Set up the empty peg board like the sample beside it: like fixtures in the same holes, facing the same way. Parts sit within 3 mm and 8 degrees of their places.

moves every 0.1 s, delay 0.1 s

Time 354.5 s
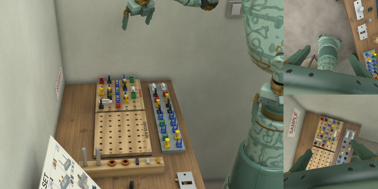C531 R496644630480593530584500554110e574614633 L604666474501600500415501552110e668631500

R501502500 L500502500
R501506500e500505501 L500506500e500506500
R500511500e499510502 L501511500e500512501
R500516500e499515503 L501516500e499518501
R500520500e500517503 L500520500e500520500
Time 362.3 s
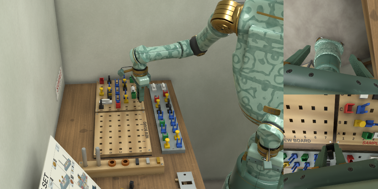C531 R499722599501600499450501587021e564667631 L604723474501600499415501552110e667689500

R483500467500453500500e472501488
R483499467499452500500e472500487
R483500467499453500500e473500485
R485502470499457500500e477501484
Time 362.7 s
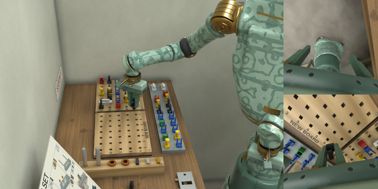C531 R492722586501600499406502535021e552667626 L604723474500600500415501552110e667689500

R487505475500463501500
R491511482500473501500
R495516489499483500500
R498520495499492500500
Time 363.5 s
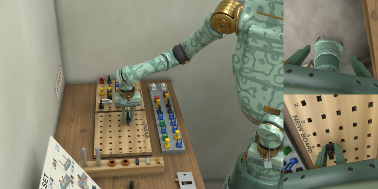C531 R488733577501600499400501492021e548671617 L604723474501600500415501552110e667689500

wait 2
R500500500
hold
R500502500
R501503500501500500500
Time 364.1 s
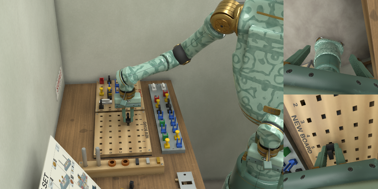C531 R488734577501600499400501492021e548671617 L604723474501600500415501552110e667689500

R501504499
R501504499
R501503500
R501503501
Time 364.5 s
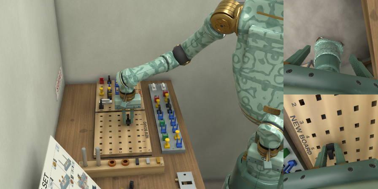C531 R488735577501600500400501492021e548672617 L604723474501600500415501552110e667689500

R501505501
R501507501
R501509500
R500506500500500500500
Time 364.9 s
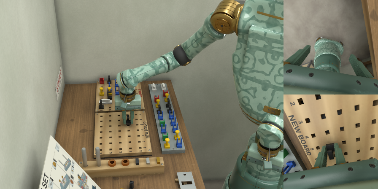C531 R488737577501600500400501492021e548672616 L604723474501600500415501552110e667689500

R500504500
R500503500
Re502503497
hold
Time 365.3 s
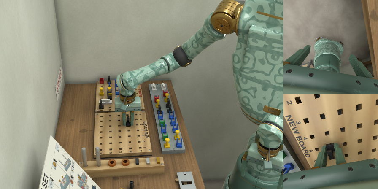C531 R488739577500600500400500492021e548673615 L604722474500600500415501552110e667689500

L500500500
hold
R500500500
hold
hold
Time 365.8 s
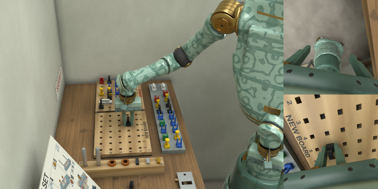C531 R488739577500600500400500492021e549673615 L604723474501600500415501552110e668689500

hold
R500500500500500500510
R500500500500500500506
R500499500
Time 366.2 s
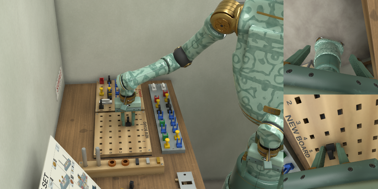C531 R488739577500600500400500492031e549673615 L604723474501600500415501552110e668689500

R500493500
R501485500499500500500
R501475500
R501468500500500500507
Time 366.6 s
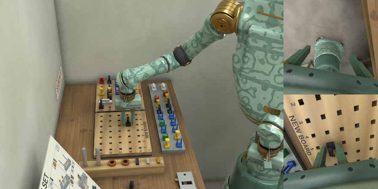C531 R488733577500600499400500492027e548671617 L604723474501600500415501552110e667689500

R505471500
R511482500
R524491501e515500511
R537497501e525503514
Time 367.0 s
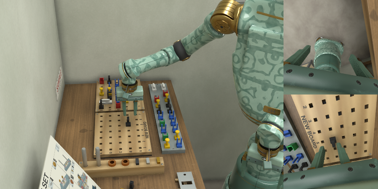C531 R493724577500600499400500493034e550668622 L604723474501600500415501552110e668689500

R549500501e533503517
R556500501e538501518
R555501501e539500515
R549504501e537500511
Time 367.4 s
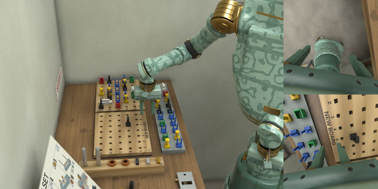C531 R514724577500600500400500493034e565669629 L604723474501600500415501552110e667689500

R537507500e529502506
R523510500e520503501
R512517500e514506496
R504524500e510508492
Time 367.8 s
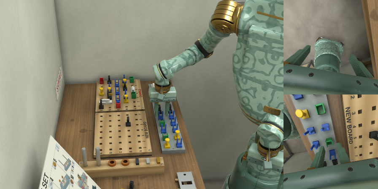C531 R525729578500600500400500493034e575670630 L604723474500600500415501552110e667689500

R501525500e507509491
R500522500
R500516500
R500510500
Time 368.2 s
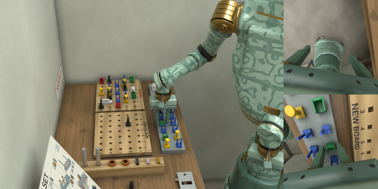C531 R525738577501600500400501492034e577674627 L604723474501600500415501552110e667689500

R500505500
hold
hold
hold
R500499500500500500466
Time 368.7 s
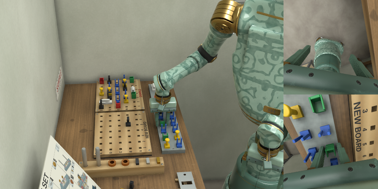C531 R525740577500600500400500492034e577674627 L604723474501600500415501552110e667689500

hold
hold
hold
R500498500
R500493500
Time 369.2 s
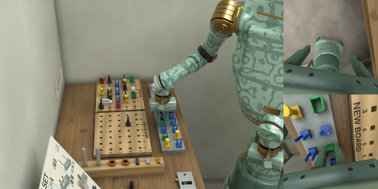C531 R525740577500600500400500492021e577674627 L604723474501600500415501552110e667689500

R500485500
R500476500
R500470499500499500500e492492508
R497470498500495499500e487491508
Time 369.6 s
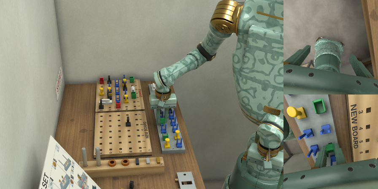C531 R525732577500600500400500492021e575671630 L604723474501600500415501552110e667689500

R493474495500488499500e480490506
R487481491500478500500e473491503
R482488486500469500500e469494498
R479495483500462500500e467497492
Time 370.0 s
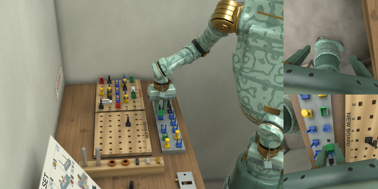C531 R521722575500600500405500469021e565668631 L604723474501600500415501552110e668689500

R477499482499459500500e468498489
R476500482499457500500e469498487
R475499481499457500500e471499485
R476499481500457500500e473499483
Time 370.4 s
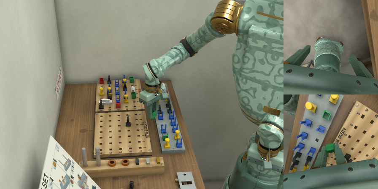C531 R512722567501600499439500421021e551667626 L604723474501600500415501552110e667689500

R477501482500458500500e476500483
R479503484499462501500e481501483
R483507487499470501500e488503485
R488513491499479501500e495506487
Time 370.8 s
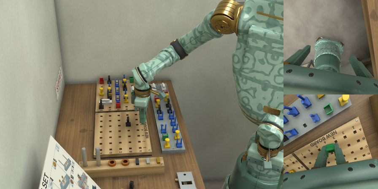C531 R502723560501600499491499400021e543667618 L604723474501600500415501552110e667689500

R493519495500488500500e502509489
R498523498500495500500e507511491
R500521500e508510494
R501515500
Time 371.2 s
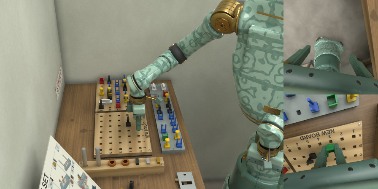C531 R500731558501600500507499400021e544671614 L604723474501600500415501552110e668689500

R501508500
hold
hold
hold
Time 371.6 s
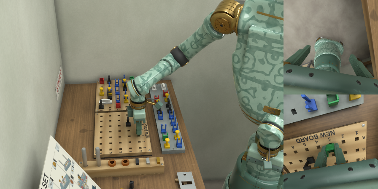C531 R500734558501600500507499400021e545672614 L604723474501600500415501552110e668689500

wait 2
R500500500
R500501500500499501500
R500502500
R501503500
R501504501
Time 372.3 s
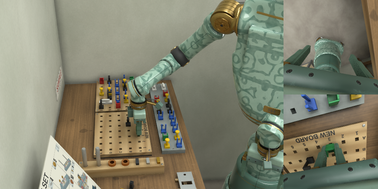C531 R500735558500600500508500400021e545672614 L604723474501600500415501552110e667689500

R501504501
R501504501
R501505500
R501505500
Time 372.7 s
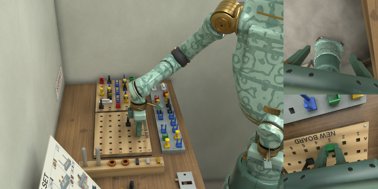C531 R500737558500600499508499400021e546673613 L604723474501600500415501552110e667689500

R500505500
R500504500
R500503500
hold
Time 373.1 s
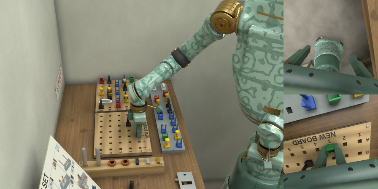C531 R500739558500600500508500400021e546673613 L604723474501600500415501552110e667689500

R500501500
hold
hold
R500500500
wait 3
R500500500500500500510
R500500500500500500506
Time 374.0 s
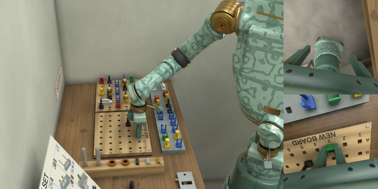C531 R500739558500600500508500400031e546673613 L604723474501600500415501552110e668689500

hold
hold
R500497500
R500491500
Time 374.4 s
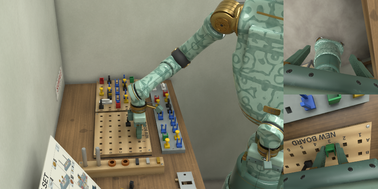C531 R500738558500600500508499400027e546673613 L604723474501600500415501552110e667689500

R500482500
R500472500500500499500
R502468500500500499507
R508475502e497491510
